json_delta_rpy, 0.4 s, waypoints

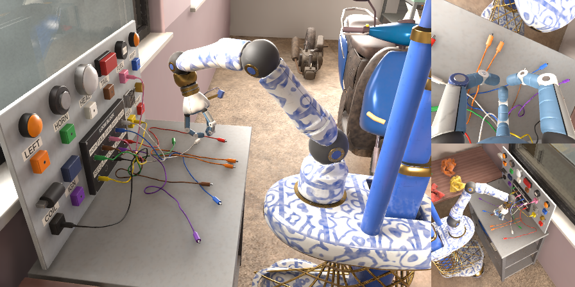R 434 -108 122, -36 17 -92, 22 97 9, 14, tips 0 -15 133, 13 8 133, -13 8 132. Base. Camera 264 972 742, 11 -85 -51, -99 -13 1

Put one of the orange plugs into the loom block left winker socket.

{"arm": {"position": {"x": -34.4, "y": -8.0, "z": -82.1}, "rotation": {"roll": 10.7, "pitch": 3.3, "yaw": 19.2}, "grip": 0.11, "index": {"index_x": 0.0, "index_y": -0.1, "index_z": -0.7}, "middle": {"middle_x": 0.1, "middle_y": 0.0, "middle_z": 0.1}}, "base": {"forward": -0.1, "left": 0.0, "turn_left": 0.0}}
